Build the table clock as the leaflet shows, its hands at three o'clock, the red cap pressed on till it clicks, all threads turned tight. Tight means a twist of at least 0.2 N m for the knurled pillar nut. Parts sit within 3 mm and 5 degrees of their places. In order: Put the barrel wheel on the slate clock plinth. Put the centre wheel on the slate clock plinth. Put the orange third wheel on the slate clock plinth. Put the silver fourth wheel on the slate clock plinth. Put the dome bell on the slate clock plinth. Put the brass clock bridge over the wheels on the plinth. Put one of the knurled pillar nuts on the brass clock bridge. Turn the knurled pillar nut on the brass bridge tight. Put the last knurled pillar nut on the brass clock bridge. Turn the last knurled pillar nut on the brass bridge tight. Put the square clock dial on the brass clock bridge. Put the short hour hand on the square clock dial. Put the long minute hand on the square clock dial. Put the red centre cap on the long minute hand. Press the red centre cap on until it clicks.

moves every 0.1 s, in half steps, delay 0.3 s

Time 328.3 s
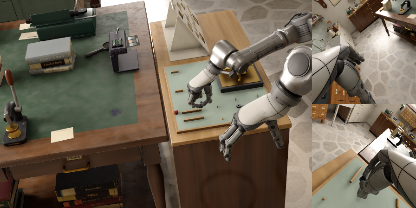C537 R510775611497600500405497468004t517536622i519564623m507548567r489547560e619722653 L531683445500600500600500509104t509510633i525388635m506387635r489387631e607670383

R553472582500486497500
R553472582502486499500
R555472581502486499500
R555472581500488497500t500506498
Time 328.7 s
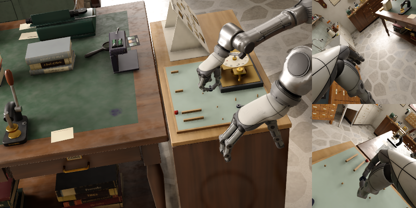C537 R522770629498600500409498459004t517536622i519564623m507548567r489547560e631708664 L531683445500600500600500509104t509510633i525388635m506387635r489387631e606670383

R553470582500488497500t500506498
R553472582502486496500t500506498
R555472581502486496500t500506498
R555474581500488497500t500506498
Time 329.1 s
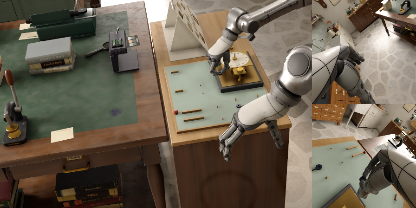C537 R533764647499600501413499450004t517536622i519564623m507548567r489547560e641693669 L531683445500600500600500509104t509510633i525388635m506387635r489387631e606670383

R553478578500488497500t500506498
R542492563502488499500t500506498
R532504546502492499500t500506498
R518506524500496497500t500506498
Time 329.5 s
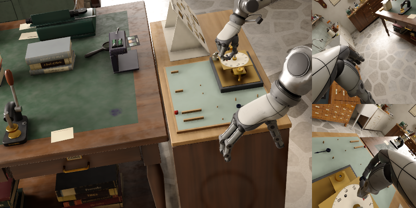C537 R545759665500600502419501442004t517536622i519564623m507548567r489547560e648686671 L531683445500600500600500509104t509510633i525388635m506387635r489387631e606670383

R508500507t500506498
Rt500506498
Rt500506498
Rt500506498
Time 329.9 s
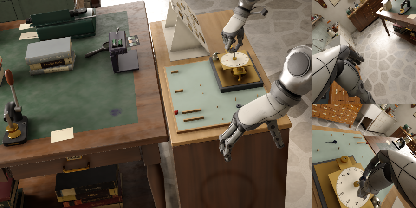C537 R550760674500600502422501437004t517536622i519564623m507548567r489547560e650687671 L531683445500600500600500509104t509510633i525388635m506387635r489387631e606670383

Rt500506498
R502500499t500506498
R502506499t500506498
R502510499503500500500t500506498
R502512499t500506498
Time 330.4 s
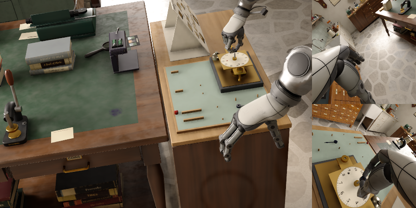C537 R550760674500600502422502437004t517536622i519564623m507548567r489547560e649687671 L531683445500600500600500509104t509510633i525388635m506387635r489387631e606670383

R502516499t500506498
R502522499t500506498e490520497
R502522499t500506498e490518497
R502522499t499506499i501494498e493516498
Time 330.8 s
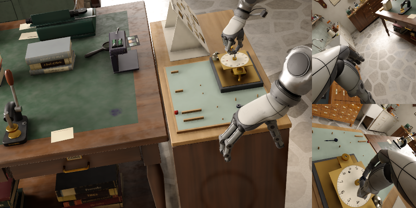C537 R549763674501600503422503437003t517536622i519564623m507548567r489547560e649690671 L531683445500600500600500509104t509510633i525388635m506387635r489387631e606670383

R503514498t499506499
Rt499506499
Rt499506499
Rt499506499
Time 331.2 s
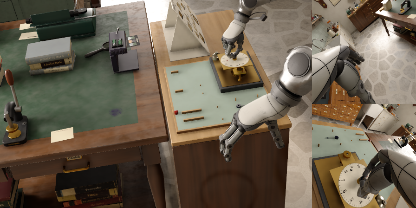C537 R549767674500600503422503437003t517537621i519564623m507548567r489547560e648692671 L531683445500600500600500509104t509510633i525388635m506387635r489387631e606670383

Rt499506499
R503502498498504501500t499506499
R503502498498510501500t499506499
R503502498500512500500t499506499
R503500498500514500500t499504499i501497499m500500501r500500501
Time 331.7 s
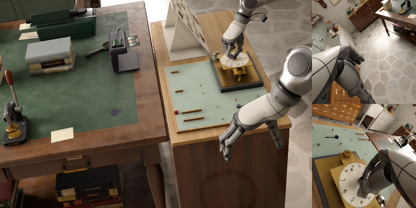C537 R549767674500600504422502438003t517537622i519564623m507548567r489547560e649691671 L531683445500600500600500509104t509510633i525388635m506387635r489387631e606670383

R503500498500512500500t499504499m500500502r500499502
Rt499504499m500499503
Rt499504499m500499503r500499502
Rt499504499
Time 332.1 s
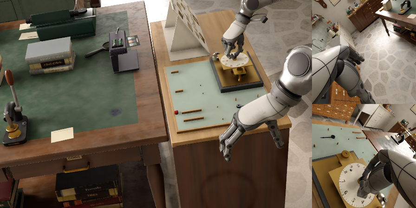C537 R549767674501600503416502445003t517536622i519564623m507548568r489546561e650689671 L531683445500600500600500509104t509510633i525388635m506387635r489387631e606670383

Rt499504499i500496498
Rt500502499i500498499
Rt500500501i501500500m500500499r500500499
Rt500499500i500501500
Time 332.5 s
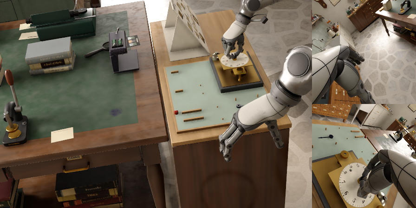C537 R549767674501600503416502446003t517536621i519564623m507547571r489545563e650689671 L531683445500600500600500509104t509510633i525388635m506387635r489387631e606670383

Ri500501500
Rt500499500i500501500
Rt500498500i500501500
Rt499494500i499505500m500500501r500500501
Rt499494501i499506500m500500505r500499505
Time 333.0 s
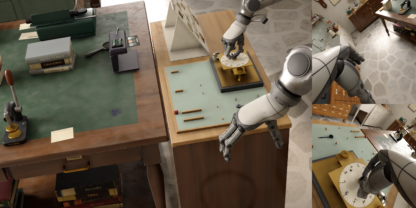C537 R549768674501600503416502446005t517535621i519566624m507547570r489545562e650689671 L531683445500600500600500509104t509510633i525388635m506387635r489387631e606670383

Ri499505500m500500507r500499506
Rm500500507r500499506
Rm500500505r500499504
Rr500499503
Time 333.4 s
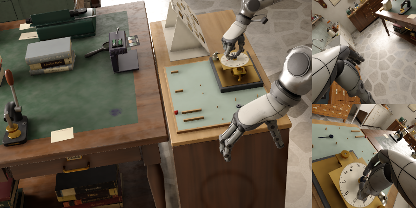C537 R549768674501600503416502446013t516530622i518571624m507547573r489544565e650689671 L531683445500600500600500509104t509510633i525388635m506387635r489387631e606670383

Rr500500502
hold
Rm500500501
R502484499t500501500
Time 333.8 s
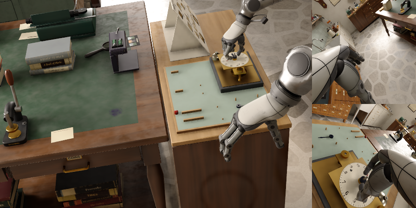C537 R549768674501600503416502446014t516529622i518572624m507547580r489543571e650689671 L531683445500600500600500509104t509510633i525388635m506387635r489387631e606670383

R502460499
R502454489500492500500
R501466472500480500500
R499484458498470501500
R496498451497466500500
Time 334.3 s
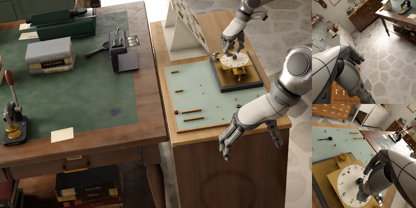C537 R549761673500600503417502444014t516530622i518572624m507547580r489544571e651685672 L531683445500600500600500509104t509510633i525388635m506387635r489387631e606670383

R496506448497464500500
R496508448498464501500
R496508448498464501500
R498508447497464500500e463528490
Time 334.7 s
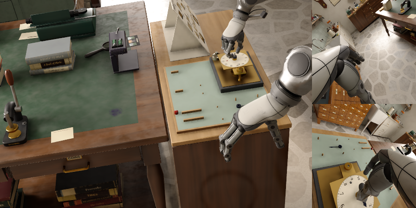C537 R548761663499600502433501425014t516530622i518572624m507547580r489544571e647690671 L531683445500600500600500509104t509510633i525388635m506387635r489387631e606670383

R496508448497464500500
R496508448500464500500
R496510448499464498500
R496510448497464500500
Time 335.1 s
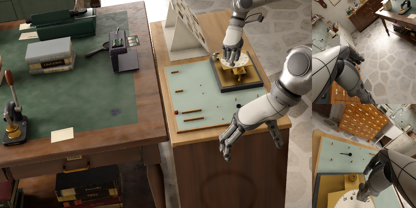C537 R547763652498600501457500410014t516530622i518572624m507547580r489544571e641696669 L531683445500600500600500509104t509510633i525388635m506387635r489387631e606670383

R495508449497464500500
R496508448499464498500
R496510448500464500500
R496510448498464501500
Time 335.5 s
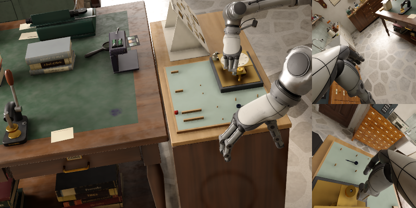C537 R546766641499600499484499401014t516530622i518572624m507547580r489544571e633703666 L531683445500600500600500509104t509510633i525388635m506387635r489387631e606670383

R496510448497464500500
R496512448499464498500
R496514451499464498500
R497518452499464498500
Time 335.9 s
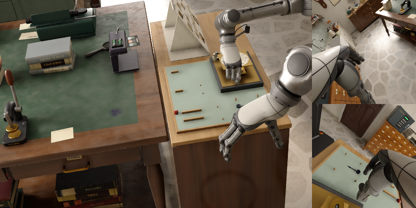C537 R544769629499600498512498401014t516530622i518572624m507547580r489544571e624709661 L531683445500600500600500509104t509510633i525388635m506387635r489387631e606670383

R497524455499466498500
R497532460499466498500
R497534470500466500500
R500532483500472500500
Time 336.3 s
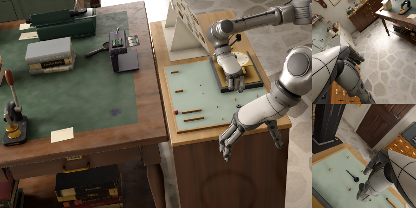C537 R543774619501600497538496408014t516530622i518572624m507547580r489544571e614714654 L531683445500600500600500509104t509510633i525388635m506387635r489387631e606670383

R501524492502482499500
R502510496502492499500
hold
hold
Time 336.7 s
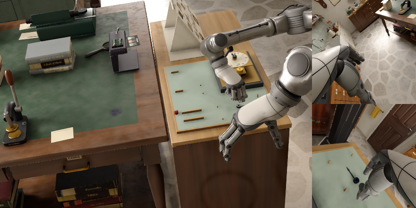C537 R543781615502600497557496418014t516530622i518572624m507547580r489544571e608719648 L531683445500600500600500509104t509510633i525388635m506387635r489387631e606670383

R509508498
R514520499
R514526499498500501500
R507522500
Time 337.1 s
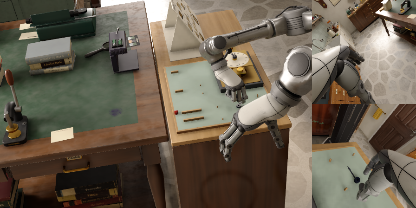C537 R543782614503600497557496418014t516530622i518572624m507547580r489544571e608719648 L531683445500600500600500509104t509510633i525388635m506387635r489387631e607670383

R504512499
hold
hold
hold
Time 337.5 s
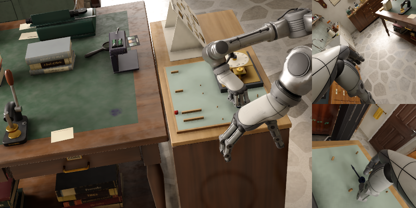C537 R545787614503600496557495418014t516530622i518572624m507547580r489544571e610721648 L531683445500600500600500509104t509510633i525388635m506387635r489387631e607670383

R503504500501502502500
R501508502t501502500i500498500
R502506499t501505500i500495500
Rt501505500i500495500
Rt501505500i501495500
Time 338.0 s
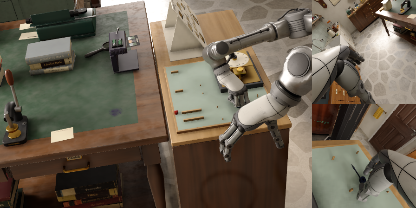C537 R545788615502600497557496418013t516530622i518572624m507547580r489544571e610722648 L531683445500600500600500509104t509510633i525388635m506387635r489387631e607670383

R502500499t501505500i501495500
Rt501505500i501495500
Rt501505500i500494500
Rt500502499i500497498m500500499
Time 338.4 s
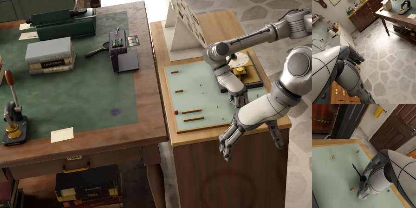C537 R545788614502600497557496418006t517535622i518568624m507547580r489544571e610722647 L531683445500600500600500509104t509510633i525388635m506387635r489387631e606670383

Rt500504498i501494497m500500497r500500497
Rt500506497i501493496m500500496
Rt500506498r500500497
Rt500506498m500500497r500500497
